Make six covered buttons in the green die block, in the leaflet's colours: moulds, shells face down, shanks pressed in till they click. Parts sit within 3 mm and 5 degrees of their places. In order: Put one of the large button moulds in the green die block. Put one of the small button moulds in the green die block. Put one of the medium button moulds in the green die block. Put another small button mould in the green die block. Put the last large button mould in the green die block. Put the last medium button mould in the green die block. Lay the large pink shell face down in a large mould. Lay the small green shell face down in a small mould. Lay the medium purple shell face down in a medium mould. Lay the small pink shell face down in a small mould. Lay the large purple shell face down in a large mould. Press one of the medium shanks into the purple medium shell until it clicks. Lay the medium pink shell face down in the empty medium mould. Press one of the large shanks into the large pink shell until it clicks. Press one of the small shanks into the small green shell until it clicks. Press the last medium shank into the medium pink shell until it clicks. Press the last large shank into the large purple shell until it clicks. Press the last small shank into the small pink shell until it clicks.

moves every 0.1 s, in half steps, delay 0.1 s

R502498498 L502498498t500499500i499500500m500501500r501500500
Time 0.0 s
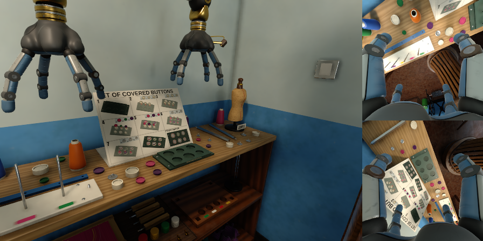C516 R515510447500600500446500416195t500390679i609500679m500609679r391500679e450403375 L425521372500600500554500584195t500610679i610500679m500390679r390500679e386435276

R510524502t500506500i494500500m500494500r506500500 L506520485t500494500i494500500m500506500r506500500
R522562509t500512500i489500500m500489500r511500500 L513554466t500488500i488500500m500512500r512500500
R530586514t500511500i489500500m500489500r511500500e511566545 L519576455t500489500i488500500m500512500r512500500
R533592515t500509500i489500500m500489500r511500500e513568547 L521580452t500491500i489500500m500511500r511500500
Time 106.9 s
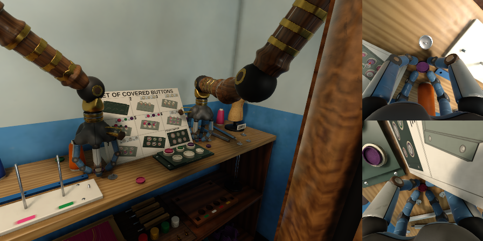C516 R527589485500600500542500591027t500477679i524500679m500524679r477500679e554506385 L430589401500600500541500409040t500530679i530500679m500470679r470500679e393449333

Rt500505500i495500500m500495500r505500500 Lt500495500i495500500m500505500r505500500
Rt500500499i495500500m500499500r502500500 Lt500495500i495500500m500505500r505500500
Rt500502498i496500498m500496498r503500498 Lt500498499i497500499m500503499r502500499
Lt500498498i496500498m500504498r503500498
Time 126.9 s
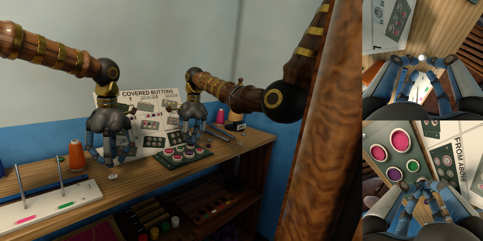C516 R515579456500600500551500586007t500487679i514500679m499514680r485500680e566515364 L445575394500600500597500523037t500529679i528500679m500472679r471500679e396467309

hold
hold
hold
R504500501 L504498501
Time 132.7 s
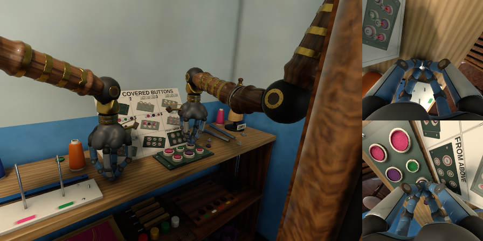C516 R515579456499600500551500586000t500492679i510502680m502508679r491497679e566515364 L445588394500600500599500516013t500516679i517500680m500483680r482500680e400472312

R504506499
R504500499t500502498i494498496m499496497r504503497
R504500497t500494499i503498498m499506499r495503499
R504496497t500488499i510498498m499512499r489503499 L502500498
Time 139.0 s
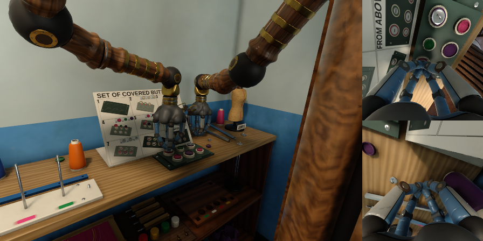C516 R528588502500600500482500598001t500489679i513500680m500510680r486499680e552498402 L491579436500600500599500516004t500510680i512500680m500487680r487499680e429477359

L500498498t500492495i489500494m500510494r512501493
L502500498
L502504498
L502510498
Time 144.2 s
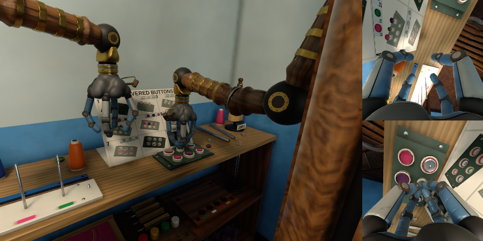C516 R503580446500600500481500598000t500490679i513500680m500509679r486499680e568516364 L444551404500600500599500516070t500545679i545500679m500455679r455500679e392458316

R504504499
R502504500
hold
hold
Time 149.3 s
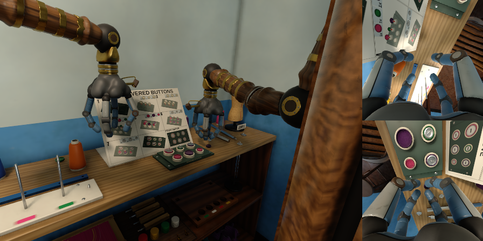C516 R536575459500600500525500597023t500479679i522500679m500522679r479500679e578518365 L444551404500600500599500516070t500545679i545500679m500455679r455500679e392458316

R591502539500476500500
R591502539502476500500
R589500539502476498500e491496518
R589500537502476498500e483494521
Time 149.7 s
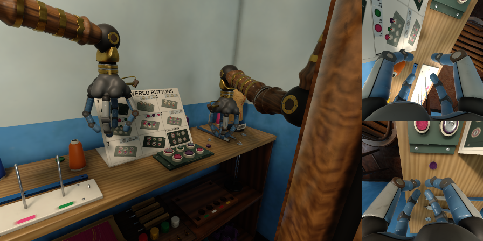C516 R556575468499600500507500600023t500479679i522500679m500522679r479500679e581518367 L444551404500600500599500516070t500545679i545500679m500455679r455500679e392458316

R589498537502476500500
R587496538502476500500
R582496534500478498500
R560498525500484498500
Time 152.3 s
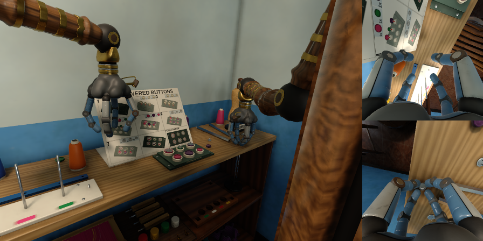C516 R580589479500600500488500599022t500479679i521500679m500521679r479500679e579516374 L444551404500600500599500516070t500545679i545500679m500455679r455500679e392458316

Rt500504500i494500500m500494500r505500500
Rt500503499i497500499m500497499r502500499
Rt500506497i492500496m500491496r508500496
Rt500506497i492500495r508500496
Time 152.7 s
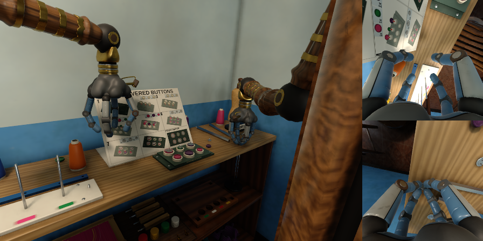C516 R580588479500600500488500599013t500485680i517500680m500518680r483500680e579516374 L444551404500600500599500516070t500545679i545500679m500455679r455500679e392458316

Ri494500497
hold
hold
R502490498
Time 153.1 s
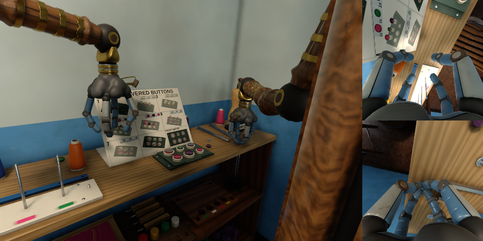C516 R580588479500600500488500599008t500488678i515499679m500515679r485500679e579516374 L444551404500600500599500516070t500545679i545500679m500455679r455500679e392458316

R499478496
R484470486
R466466473
R445462460
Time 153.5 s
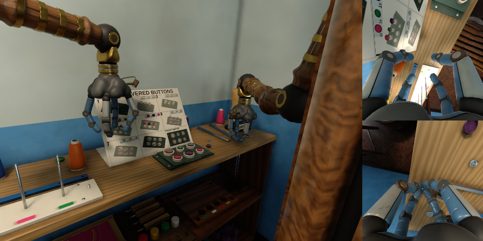C516 R577583477500600500488500599008t500488678i515499679m500515679r485500679e580517373 L444551404500600500599500516070t500545679i545500679m500455679r455500679e392458316

R430462450
R421470443
R418482440
R416492438
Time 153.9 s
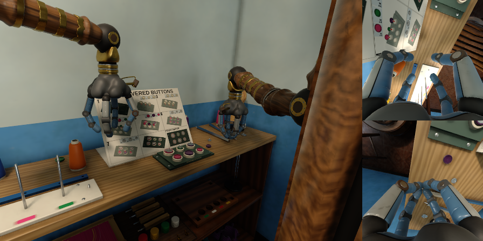C516 R561576466501600501488499599008t500488678i515499679m500515679r485500679e586518366 L444551404500600500599500516070t500545679i545500679m500455679r455500679e392458316

R414496440
R414498440
R416498438
R416498438
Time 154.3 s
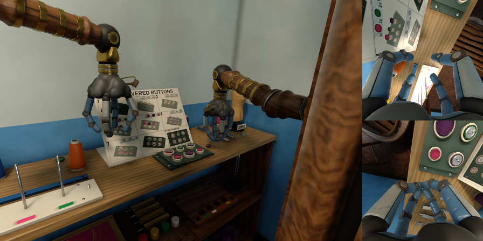C516 R542575453501600501488499599008t500488678i515499679m500515679r485500679e590519361 L444551404500600500599500516070t500545679i545500679m500455679r455500679e392458316

R416500438
R416500438
R416498440
R416496440
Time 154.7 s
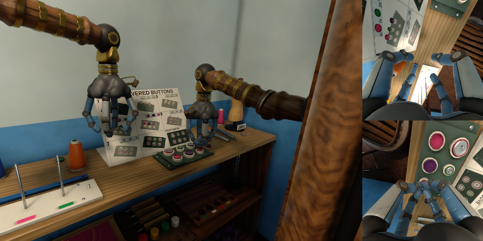C516 R522575439501600501488499599008t500488678i515499679m500515679r485500679e589519360 L444551404500600500599500516070t500545679i545500679m500455679r455500679e392458316

R418496440
R420494441
R429498448
R461512469
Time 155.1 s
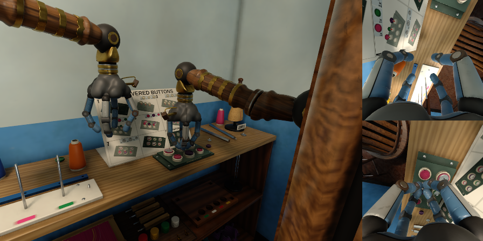C516 R504574426501600501488500599008t500488678i515499679m500515679r485500679e583519359 L444551404500600500599500516070t500545679i545500679m500455679r455500679e392458316

R490524489
R504522499
R504512501
R504506499
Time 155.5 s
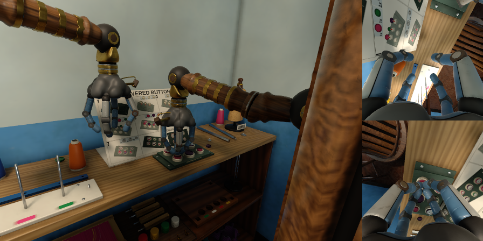C516 R500579424501600500488500599008t500488678i515499679m500515679r485500679e581519359 L444551404500600500599500516070t500545679i545500679m500455679r455500679e392458316

hold
R502498500500500502500
hold
hold
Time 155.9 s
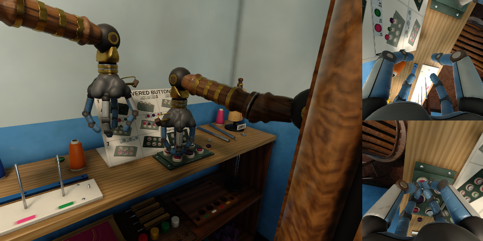C516 R500579424500600500488500599008t500488678i515499679m500515679r485500679e582519359 L444551404500600500599500516070t500545679i545500679m500455679r455500679e392458316

R502502500
R502506498
R502506498
R502506498
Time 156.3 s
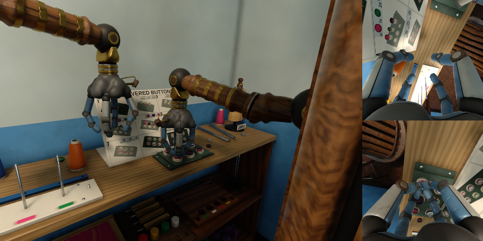C516 R500580424500600500488500599008t500488678i515499679m500515679r485500679e582519359 L444551404500600500599500516070t500545679i545500679m500455679r455500679e392458316

R502504500
hold
hold
hold
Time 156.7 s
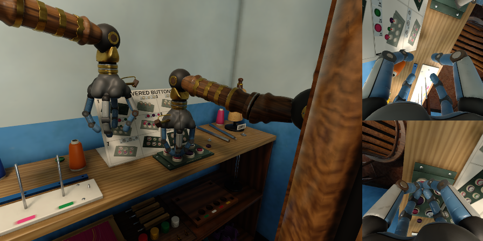C516 R500581424500600500488500599008t500488678i515499679m500515679r485500679e582519359 L444551404500600500599500516070t500545679i545500679m500455679r455500679e392458316

Ri495501497m500495497r506500497
R504500499t500499499i498501498m500498498r502500498
R504494499t500496501i502501500m500502500r499500500
R502488500t500494501i503501501m500503500r497500500
R502490500i503501501
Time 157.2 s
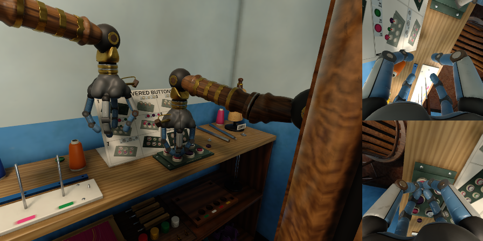C516 R500580424500600500488500599011t500485678i516500678m500516678r484500678e582519359 L444551404500600500599500516070t500545679i545500679m500455679r455500679e392458316

hold
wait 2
Rt500506500i495500500m500495500r505500500
hold
Rt500506500i494500500m500495500r505500500
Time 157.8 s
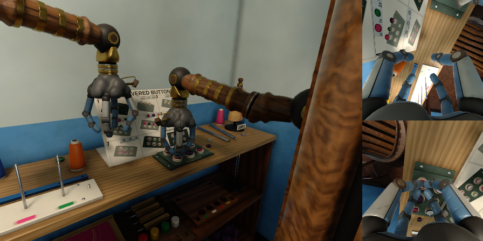C516 R500579424500600500488500599016t500482679i518500679m500518679r482500679e582519359 L444551404500600500599500516070t500545679i545500679m500455679r455500679e392458316

Rt500506500i494500500m500494500r506500500
Rt500506500i494500500m500495500r505500500
Rt500506499i493500499m500494499r506500499
Rt500507496i489500494m500490495r510500495
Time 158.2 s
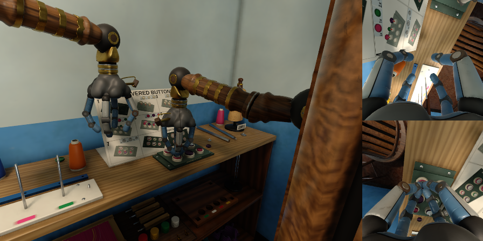C516 R500579424500600500488500599004t500489680i513500681m500512680r487500680e582519359 L444551404500600500599500516070t500545679i545500679m500455679r455500679e392458316

R502506498m500491494r509500494
R502512498
R504514497
R504516497
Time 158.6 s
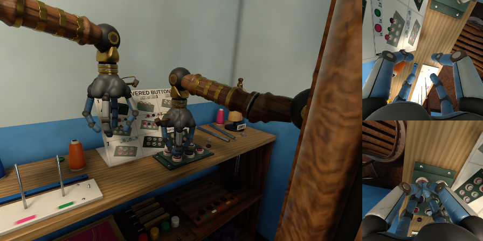C516 R500580424500600500488500599000t500491679i511502680m500511679r489499679e582519359 L444551404500600500599500516070t500545679i545500679m500455679r455500679e392458316

hold
Ri492498495
hold
hold
R504506499t500503499i496499498m500496498r504500498
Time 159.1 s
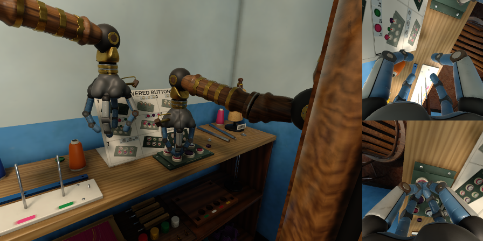C516 R500580424500600500488500599001t500491679i511502679m500511679r489500679e582519359 L444551404500600500599500516070t500545679i545500679m500455679r455500679e392458316

R504500497t500500501i500500501m500500501r501500500
R504500497t500499500i501500500m500501500r499500500
R504500497t500498500i501500500m500502500r498500500
R504496499t500497499i502500499m500502499r498500499
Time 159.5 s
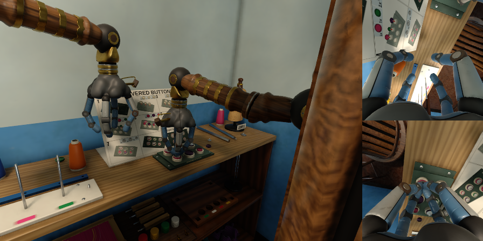C516 R500579424500600500488500599003t500490680i512502680m500513680r488500679e582519359 L444551404500600500599500516070t500545679i545500679m500455679r455500679e392458316

R502490500t500497499i502500499m500503499r497500499
R502484498t500490500i507499500m500508500r491500500
R502482498t500487500i511498500m500512500r487500501
R504488499i510498500m500509500r491500501
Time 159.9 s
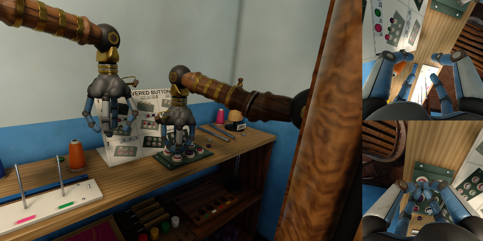C516 R500577424500600500488500599014t500483679i516502679m500517678r483500678e582519359 L444551404500600500599500516070t500545679i545500679m500455679r455500679e392458316

hold
hold
hold
R502510498t500503500i497500500m500498501r503500500
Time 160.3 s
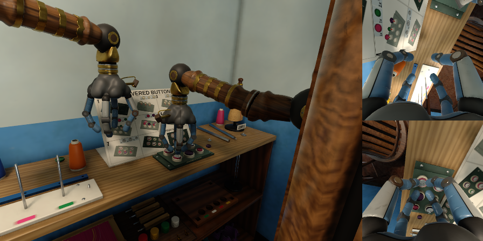C516 R500576424500600500488500599030t500475679i524500679m500524678r476500679e582519359 L444551404500600500599500516070t500545679i545500679m500455679r455500679e392458316

R504520497t500505500i495500500m500496501r505500500
R504514499t500505500i495500500r505500500
Rt500505500i494500500m500494500r506500500
Rt500505500i494500500m500494500r506500500
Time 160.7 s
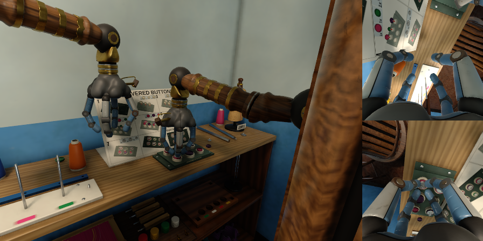C516 R500579424500600500488500599022t500480679i520500679m500521679r480500679e582519359 L444551404500600500599500516070t500545679i545500679m500455679r455500679e392458316

Rt500505500i494500499m500494499r506500499
Rt500505500i494500499m500493499r506500499
Rt500505500i494500500m500494500r506500500
Rt500505500m500495500
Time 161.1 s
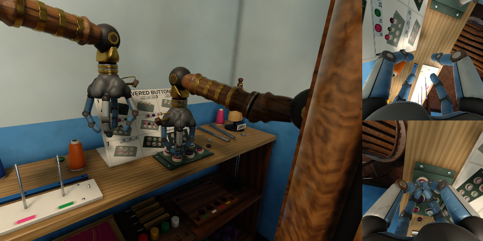C516 R500579424500600500488500599009t500486679i514500679m500514679r487500679e582519359 L444551404500600500599500516070t500545679i545500679m500455679r455500679e392458316

Rt500505500i495500500m500494500r505500500
Rt500506499i493500499m500493499r506500499
R504500497t500504498i495500497m500494497r505500497
R504506497t500507496i489500494m500489493r511501494
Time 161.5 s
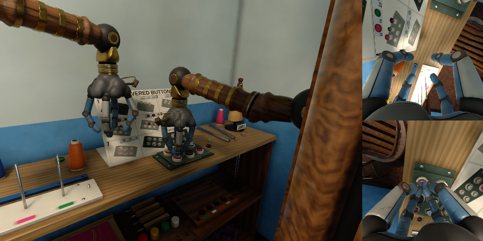C516 R500579424500600500488500599003t500489680i512500681m500512681r489499681e582519359 L444551404500600500599500516070t500545679i545500679m500455679r455500679e392458316

R502510500t500508496i487500493m500487493r512501494
R502514500
R504518499
hold
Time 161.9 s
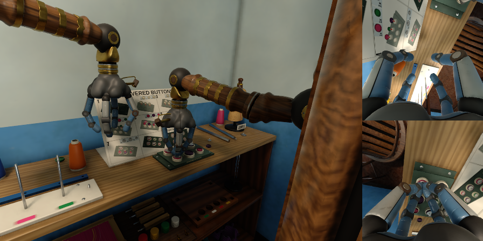C516 R500580424500600500488500599000t500491679i510502680m502510680r491499680e582519359 L444551404500600500599500516070t500545679i545500679m500455679r455500679e392458316

R504516497i489498494
hold
hold
R504508499m498489494
R504502499t500501498i495498496m498495496r504501496
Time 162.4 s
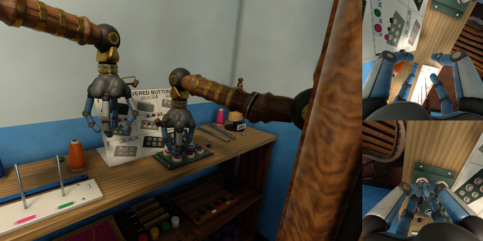C516 R500580424500600500488500599000t500491679i510502680m502510680r491499680e582519359 L444551404500600500599500516070t500545679i545500679m500455679r455500679e392458317

R504500497t500492499i506498498m498506498r493501498
R504498497t500485500i513498499m498513499r486501499
R504488497i513498500m498513500r486501500
R509476505500498500500
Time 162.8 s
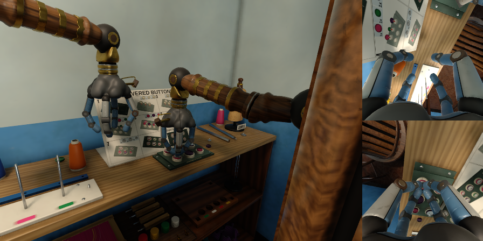C516 R500579424500600500488500599016t500481679i517501678m500517678r484499678e582519359 L444551404500600500599500516070t500545679i545500679m500455679r455500679e392458316

R535470529500488500500t500498500
R563472555500478500500m500502500
R577480569500474500500
R580484573500472500500
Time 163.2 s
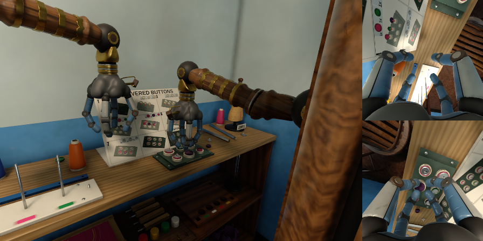C516 R509573432500600500477500597028t500476679i523500679m500523679r477500678e583519360 L444551404500600500599500516070t500545679i545500679m500455679r455500679e392458316

R580488573500472500500
R581492571500472500500
R581494569500472498500
R581492569502472498500
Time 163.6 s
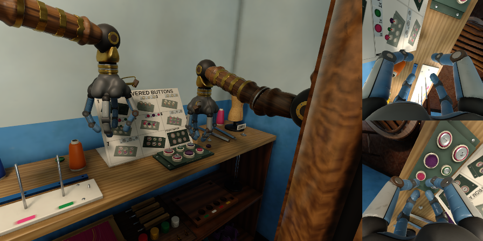C516 R527571449499600499456500590028t500476679i524500679m500524679r476500678e584519362 L444551404500600500599500516070t500545679i545500679m500455679r455500679e392458316

R581492571502472500500
R583494570502474500500
R583494570502474498500
R581492571502472498500
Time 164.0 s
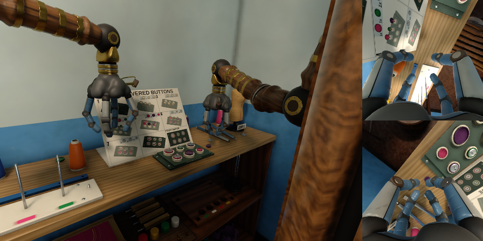C516 R545570464499600499438500578028t500476679i524500679m500524679r476500678e582518367 L444551404500600500599500516070t500545679i545500679m500455679r455500679e392458316

R579492571502472500500e468486543
R581492571502472500500
R579492569502472498500
R581492571502472498500
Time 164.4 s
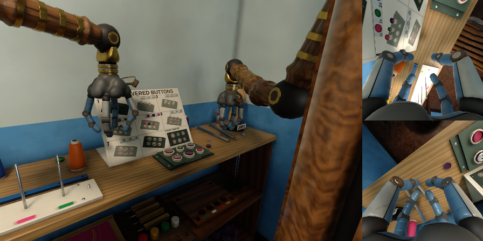C516 R563568480499600499422500562028t500476679i524500679m500524679r476500678e576515377 L444551404500600500599500516070t500545679i545500679m500455679r455500679e392458316

R581492571504472497500
R579490571504474497500
R579490571502474500500
R579490569502472500500
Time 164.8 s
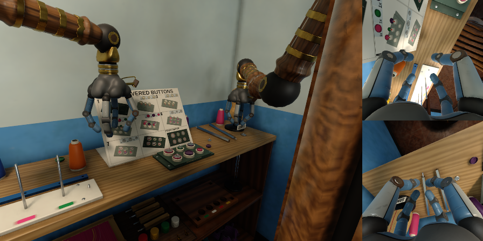C516 R581567496499600499410500544028t500476679i524500679m500524679r476500678e574510391 L444551404500600500599500516070t500545679i545500679m500455679r455500679e392458316

R577490567504474497500
R568490561504476497500e508466568
R540492534502486498500
R512496510
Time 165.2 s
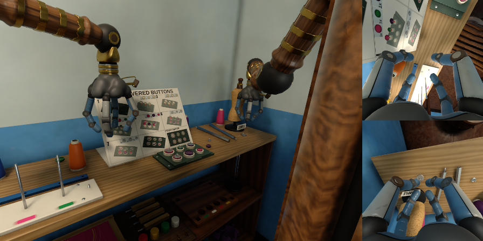C516 R597565510499600499404499526028t500476679i524500679m500524679r476500679e577503407 L444551404500600500599500516070t500545679i545500679m500455679r455500679e392458316

hold
R497496496
hold
hold
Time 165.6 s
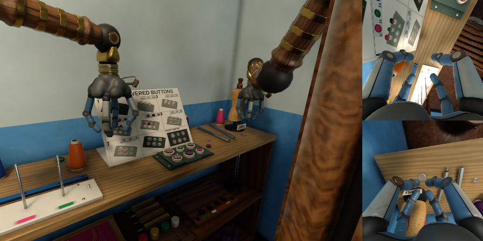C516 R597565511500600500403500526028t500476679i524500679m500524679r476500679e577502409 L444551404500600500599500516070t500545679i545500679m500455679r455500679e392458316

R500500498
hold
R500498498
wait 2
R503538491
